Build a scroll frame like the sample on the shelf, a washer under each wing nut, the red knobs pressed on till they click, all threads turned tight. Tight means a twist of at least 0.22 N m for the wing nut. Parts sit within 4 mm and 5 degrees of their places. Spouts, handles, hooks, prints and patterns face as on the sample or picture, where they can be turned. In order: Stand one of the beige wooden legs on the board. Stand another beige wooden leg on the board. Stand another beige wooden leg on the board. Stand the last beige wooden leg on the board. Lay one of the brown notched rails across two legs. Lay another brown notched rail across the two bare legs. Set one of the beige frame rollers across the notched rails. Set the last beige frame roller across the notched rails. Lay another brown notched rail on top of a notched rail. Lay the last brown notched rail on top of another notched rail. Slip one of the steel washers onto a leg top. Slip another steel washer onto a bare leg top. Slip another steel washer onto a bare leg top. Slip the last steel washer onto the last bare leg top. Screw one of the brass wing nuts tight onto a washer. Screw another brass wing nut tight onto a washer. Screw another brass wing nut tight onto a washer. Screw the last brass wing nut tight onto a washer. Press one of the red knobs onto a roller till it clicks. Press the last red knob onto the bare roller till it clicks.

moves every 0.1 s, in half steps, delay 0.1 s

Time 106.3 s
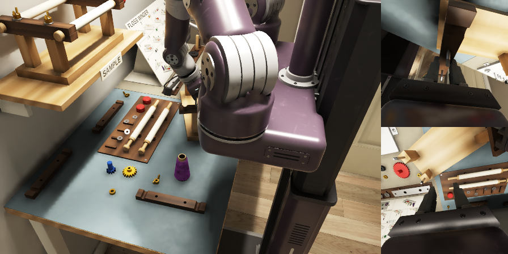C539 R490623498500600500473501404042e500498488 L517643458548587507489499599027e495528429

hold
L503516495
L503520495
L503522495
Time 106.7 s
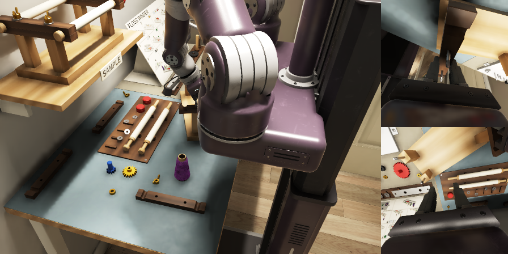C539 R490623498500600500473500404042e500498488 L517643458549587507489498599027e495528429

L501522496
hold
L501518496
hold
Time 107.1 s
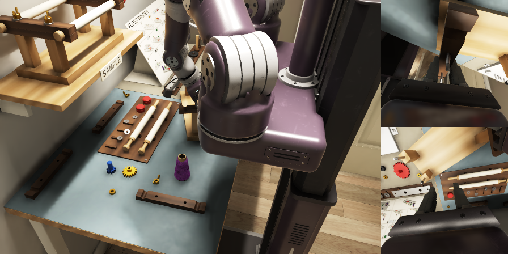C539 R490623498500600500473500404042e500498488 L517645458549587507488499599027e495529429

hold
hold
L503506495
L501498496500500500511
L501496496
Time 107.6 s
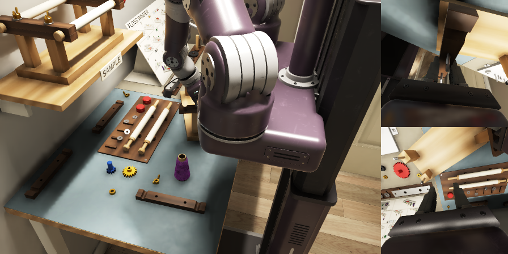C539 R490623498500600500473500404042e500498488 L517645457548587507489498599027e495529429

hold
hold
L504494497
L502474498
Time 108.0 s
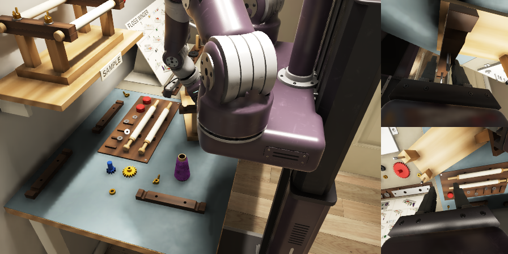C539 R490623498500600500473500404042e500498487 L517645457549587507489499599038e495529429

L500456498
L492464497
L487482494500500500462
L489496495
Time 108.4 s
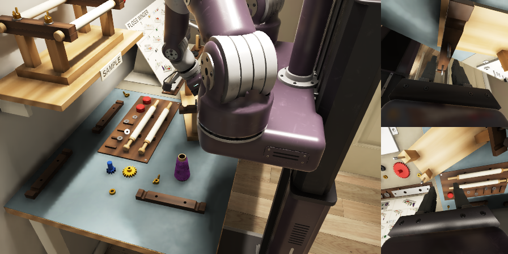C539 R490623498500600500473500404042e500498487 L516638457548587507488499599038e495523427

L493500497
L500502498
L502504498
L502510498
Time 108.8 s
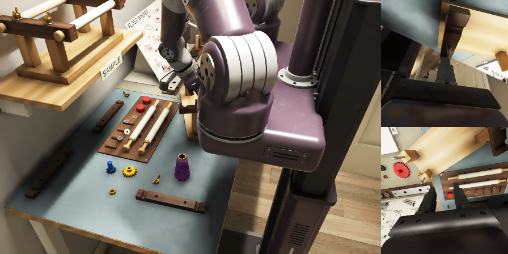C539 R490623498500600500473500404042e500498488 L515638457549587507489499599000e494523427

L502514498
L502516498
L501516496
L501520496
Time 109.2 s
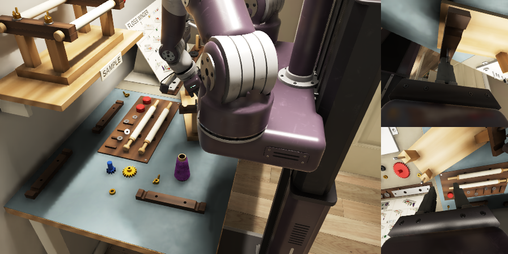C539 R490623498500600500473501404042e500498488 L515640457549587507489498599000e494525427

L501522496
hold
hold
hold
L505510495
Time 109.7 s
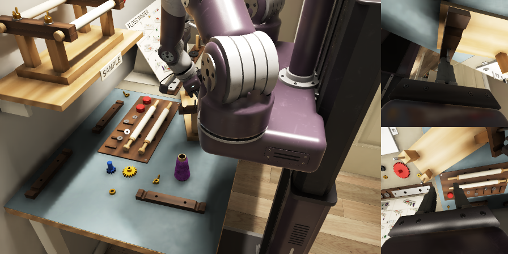C539 R490623498500600500473501404042e500498488 L514640457549587507489498599000e493525427

L505502495
L508494497
L512488496
L524488499
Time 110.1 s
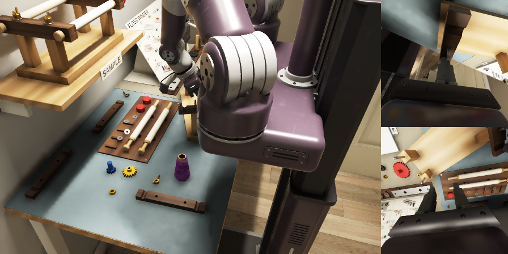C539 R490624498500600500473500404042e500498488 L515639457548587507489499599000e494525427

L536496501
L531504502
L514510500
L504512499
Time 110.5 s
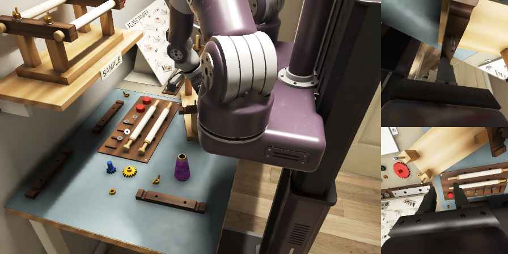C539 R490623498500600500473500404042e500498487 L520639457548587507489499599000e498524428

L502514500
L502518498
L502524498
hold
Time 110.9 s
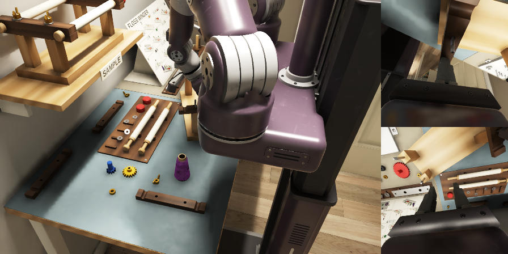C539 R490623497500600501473501404042e500498488 L521640458549587507489498599000e498525428

L499524496
hold
hold
hold
L495484495
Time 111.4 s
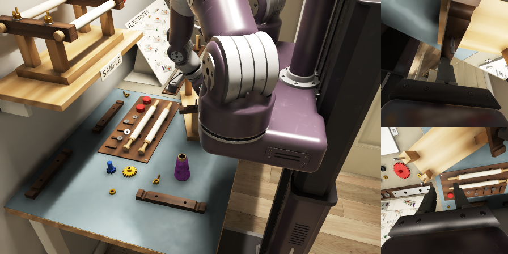C539 R490623498500600500473501404042e500498488 L521640458549587507489498599000e498525428

L491448491500500500500
L477432483
L460444463500500500540
L442466448500500502540
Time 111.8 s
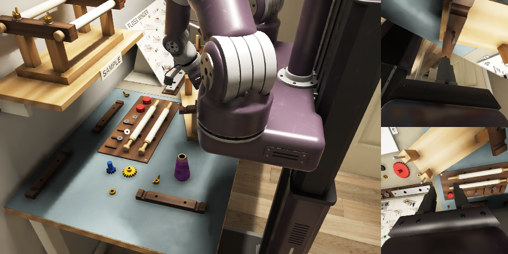C539 R490623498500600500473500404042e500498487 L517631456550587507488498599002e497518425

L432484437500500500527
L425494432
L425496432
L435496439
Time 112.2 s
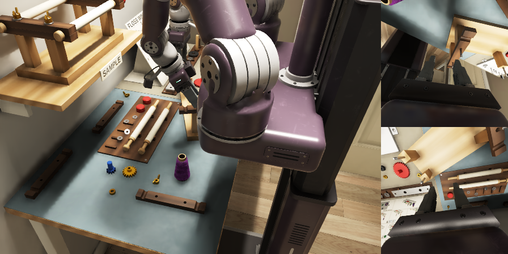C539 R490623498500600500473500404042e500498487 L502627443550586508488498599045e487513417

L448498449
L471498468
hold
L499500496498502502500
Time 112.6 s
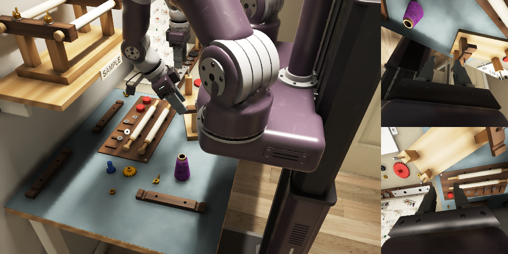C539 R490623498500600500473501404042e500498488 L493627435550586508488498599045e478512411

hold
hold
hold
hold
hold
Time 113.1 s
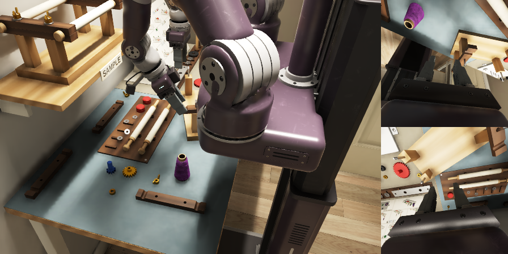C539 R490623498500600500473500404042e500498488 L493627435549587507489499599045e478512411

L500498498
hold
hold
hold
R507498523
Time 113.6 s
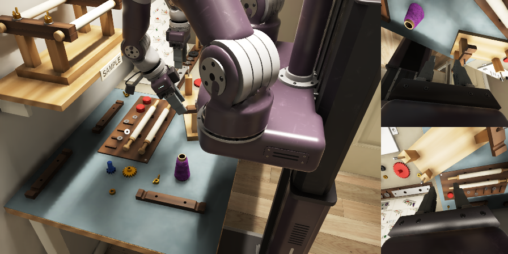C539 R490623498500600500473500404042e500498488 L493627435549587507489499599045e478512411

R516498552
R523500577
R525500589
R524498585
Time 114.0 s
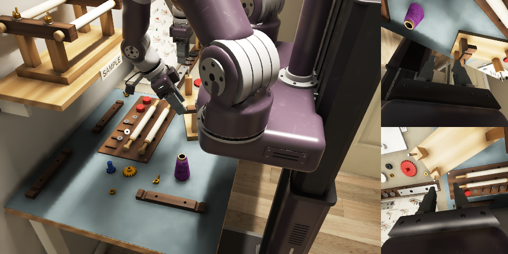C539 R493624510500600500473500404042e504499493 L493627435549587507489499599045e478512411

R520496570
R514496538
R506496513
R502498500
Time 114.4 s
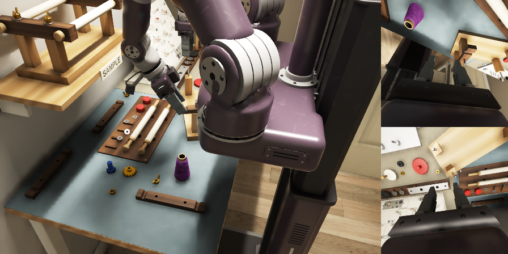C539 R496623522500600500473500404042e509501500 L493627435549587507489499599045e478512411

hold
hold
hold
R501498496
R501496494
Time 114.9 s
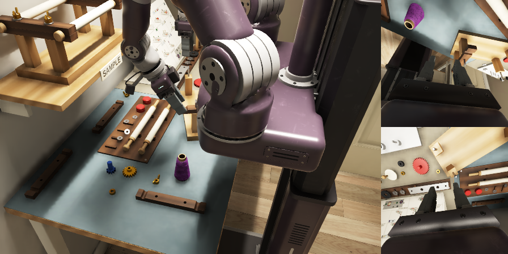C539 R496623522500600500473500404042e510501500 L493627435549587507489499599045e478512411

hold
hold
hold
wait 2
R502496498e503502495 Le502500498
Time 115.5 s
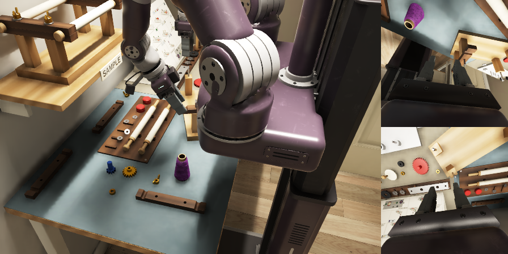C539 R496623522500600500473501404042e509501500 L493627435549587507489499599045e478512411

Re507504491 L501498496e503502493
Re510506486 Le506504489
Re512510484 L502496498e510506486
Re513512480 Le512508486
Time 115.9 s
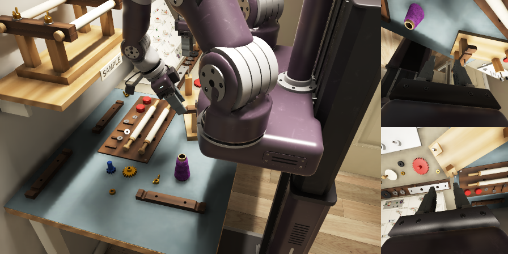C539 R496623522500600501473501404042e511502498 L493627435549587507489499599045e479512410

Re515514478 Le512510484
Re515514478 Le514512482
Re515516478 Le514512482
Re515518478 Le512512482
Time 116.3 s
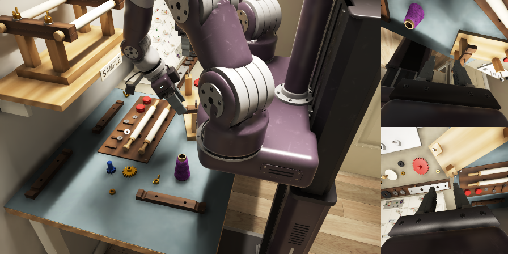C539 R496623522500600501473501404042e514504494 L493627435549587507489498599045e482514406

Re515518478 L502500498e514514482
Re515520478 Le514516482
Re513520480 Le512516484
Re512518484 Le510514486
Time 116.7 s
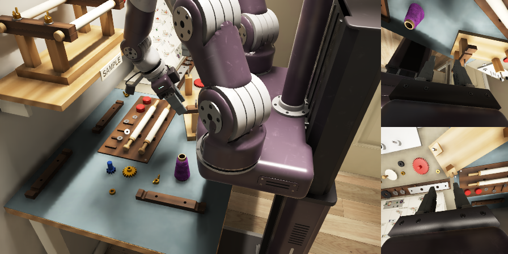C539 R496623522500600501473501404042e517508489 L493627435549587507489498599045e485517402

R502500500e508514489 L500500498e508512489
Re505512493 Le505510493
hold
hold
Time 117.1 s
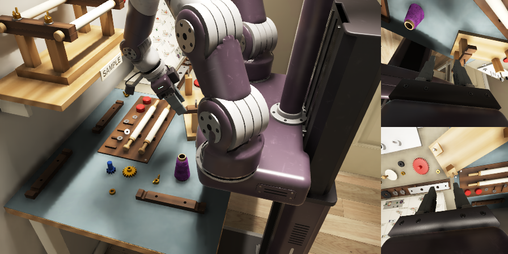C539 R497623522500600500473500404042e519511486 L493627435549587507489498599045e487519399

hold
hold
hold
L489504479495480493500
L474508459490460485513
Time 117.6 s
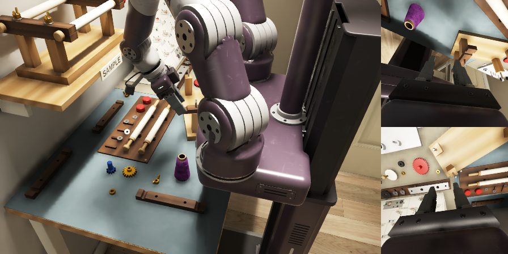C539 R497623522500600500473500404042e519511486 L493627435550587507488499599045e487519399

R499498496 L471508442485444478500
L474506431482434472500
L472504429484428470500
L462504433486426472500
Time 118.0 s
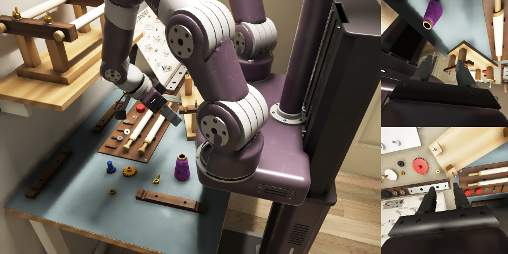C539 R496623522500600500473500404042e519511486 L486629423558578521448515584058e477521392

L445506441488428475500
L428510448493430481500
L413516454496436486500
L401522460499446492500
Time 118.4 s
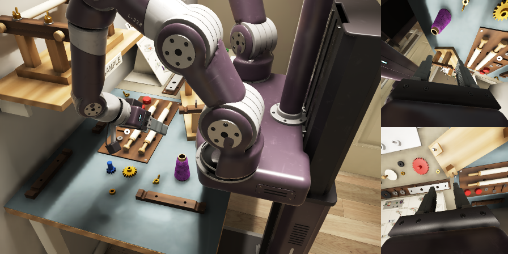C539 R496623522500600500473500404042e519511486 L473631411553571547417531547058e465524377

L396526469502458498500
L394530477503464504500
L394534483501472508500
L393536487501478510500
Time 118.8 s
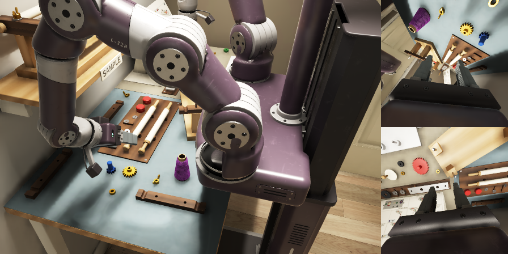C539 R496623522500600500473500404042e519511486 L451637405538569562408533520058e456531366

L394538491502484512500
L394538493502486514500
L394540497502488516500
L393542501503490518500
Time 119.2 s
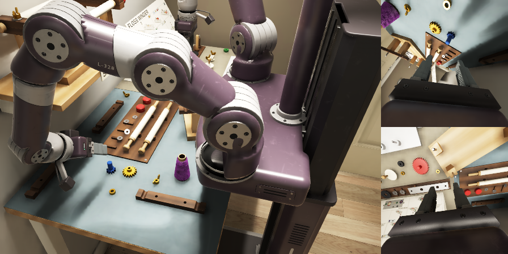C539 R496623522500600500473500404042e519511486 L428645403526570566404526510058e448542362

L396544505503492520500
L396546509503494522500
L398546511503496524500
L403542514503496524500
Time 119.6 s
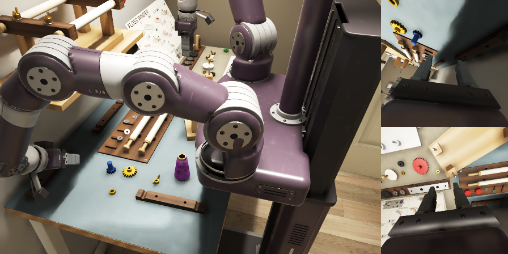C539 R496623522500600500473500404042e519511486 L407654404514571569401513506058e442556361

L419532516503496522500
L440520515503498518500
L465508511500500512500
hold
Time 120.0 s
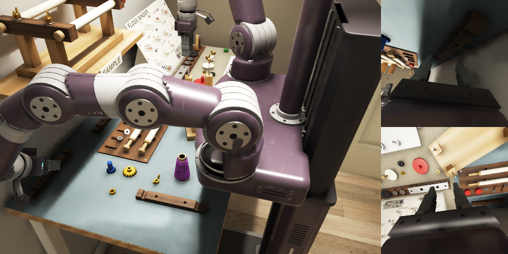C539 R496623522500600500473500404042e519511486 L392660407504571571400501504058e439569361

hold
hold
hold
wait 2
L502498502
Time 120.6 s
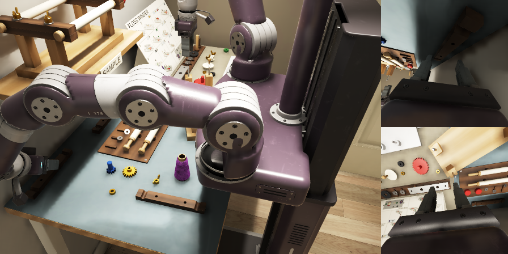C539 R496623522500600500473500404042e519511486 L391661407503571570400499505058e439570362

hold
hold
hold
L503520506
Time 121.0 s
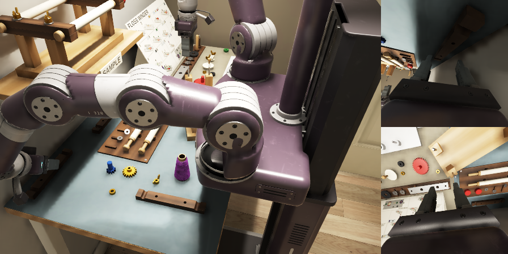C539 R496623522500600500473500404042e519511486 L391661408503571570400499505058e439570362

L502540514
L503544518502500500500
L502534514
L503518508500500502500
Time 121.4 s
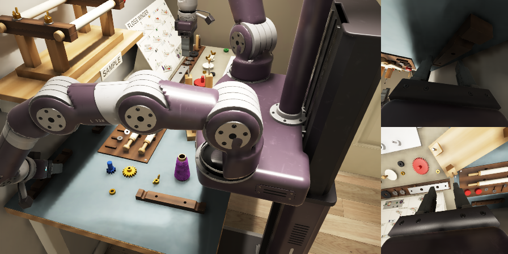C539 R496623522500600500473500404042e519511486 L391668411503571571400500505058e438577364

hold
hold
hold
L500498498500500500460
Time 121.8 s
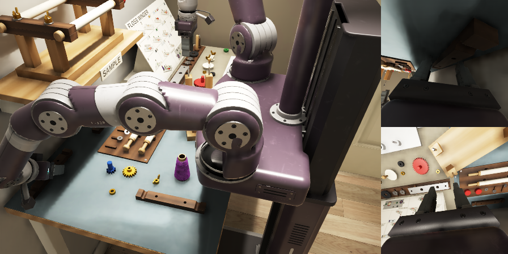C539 R496623522500600500473500404042e519511486 L391670411503571571400499505058e438579364

L500498498500500500460
L502498500500500500460
L502498500500500500490
L502498500500500500490
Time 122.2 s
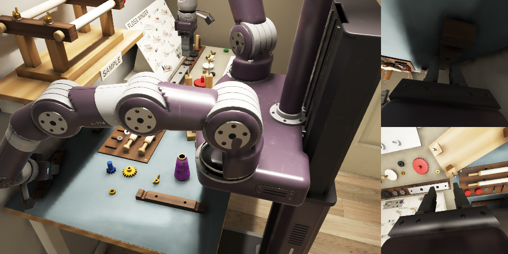C539 R496623522500600500473500404042e519511486 L391670411503571571400499505027e438579364

L502498498500500500490
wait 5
L500472500502498502500
L502446498507494503500
L517434481514480502500
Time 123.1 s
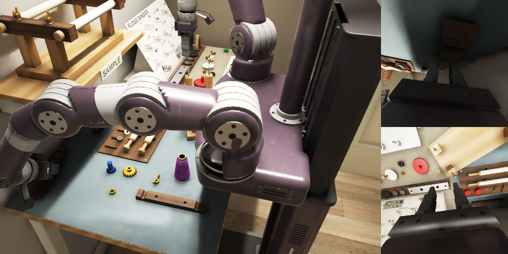C539 R496623522500600500473500404042e519511486 L391668411502570571400499504027e438578364

L537442462520464501500
L552458444514452500500
L563474434506448497500
L571484429492450497500
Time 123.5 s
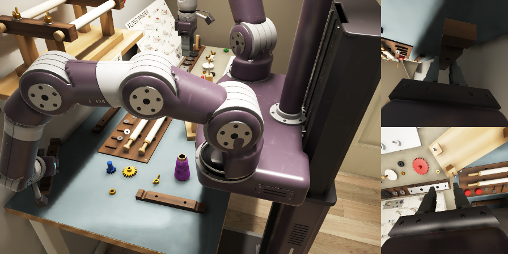C539 R496623522500600500473500404042e519511486 L397657404483563576402498480027e442560358

Re498502500 L573488429480452499500e536426487
L573488431470460500500
L571488433462466500500
L567484436457474498500
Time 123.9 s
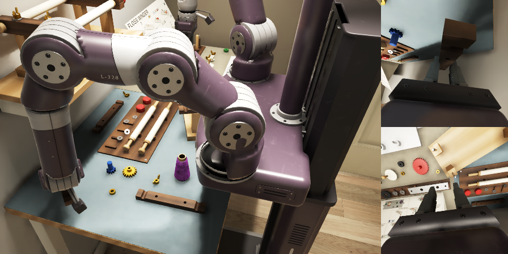C539 R496623522500600500473500404042e519511486 L411654389460571558414493449027e450545355

L565480436453478495500
L562476437452480493500
L559470435456480488500
L557458431467474483500
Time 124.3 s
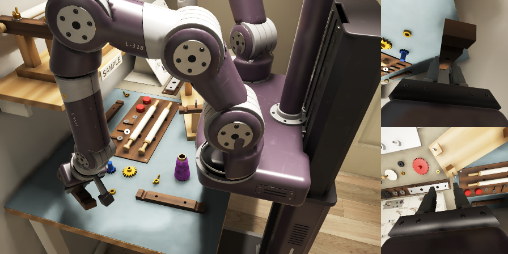C539 R496623522500600500473500404042e519511486 L425650376454585525424477439027e462531359

L554450429477466479500
L545452437489464477500
L533458449498466474500
Re500502500 L526462454504466473500e517460479
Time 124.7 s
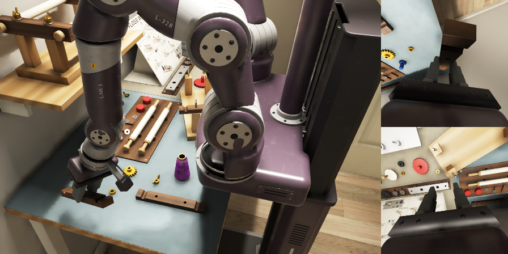C539 R496623522500600500473500404042e519511486 L436640362464593501435476428027e475519360

Re500502500 L517464463507470479500e495460480
Re500502500 L514476472506478485500e486472484
Re500502500 L515486476502484488500e494484487
L515486478503484490500e508494489
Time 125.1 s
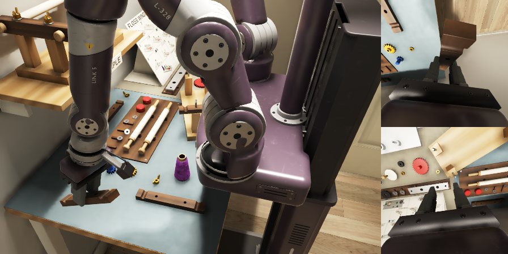C539 R496623522500600500473500404042e519511486 L440633355479598499448488415027e476511356

L515484478501484490500
L513482478501484490500
L511480478503484490500
L515478476504482487500
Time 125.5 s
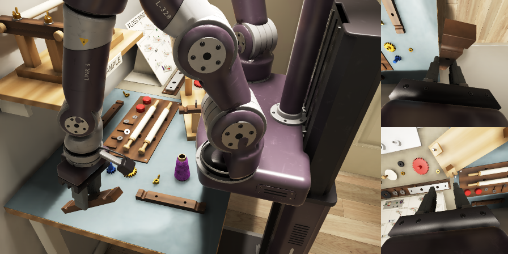C539 R496623522500600500473500404042e519511485 L443630351487599498457493410027e479509354

L528468470503476481500
L532466469503474481500
L521478479
L509494493499494496500
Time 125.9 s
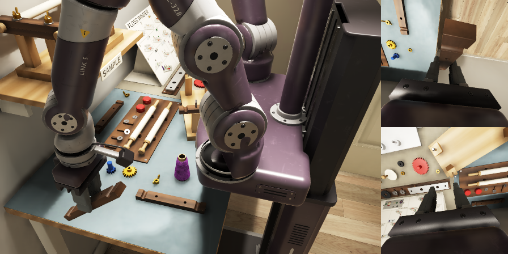C539 R496623522500600500473500404042e519511485 L447624345499600500472500404027e484507351

hold
hold
hold
B499498500
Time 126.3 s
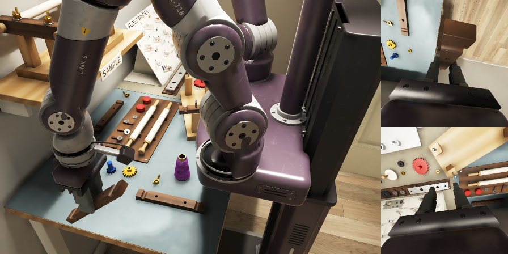C539 R496623522500600500473500404042e519511485 L448624344500600500475500403027e484506351

B495490500
B489476500
B482463500
B478453500
